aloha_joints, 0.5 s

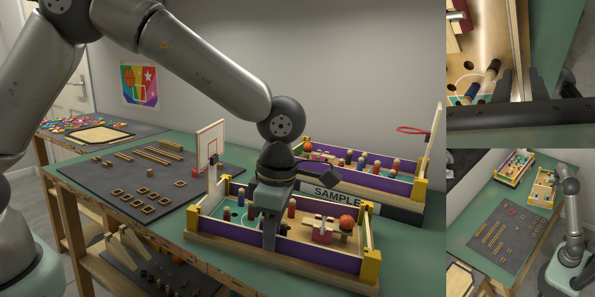R joints 40 31 -20 94 12 57 13, 355 -442 897, 0 0 -100, -97 -23 0, 26. Torso joints 427. Base. Camera -37 -621 1221, 76 56 -33, 60 -80 1
[0.696, 0.545, -0.351, 1.634, 0.212, 1.001, 0.229, 0.24, 0.427, 0.000, 0.000, 0.000]

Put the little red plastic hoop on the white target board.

[0.645, 0.498, -0.376, 1.579, 0.198, 1.104, 0.344, 0.23, 0.427, 0.000, 0.000, 0.000]
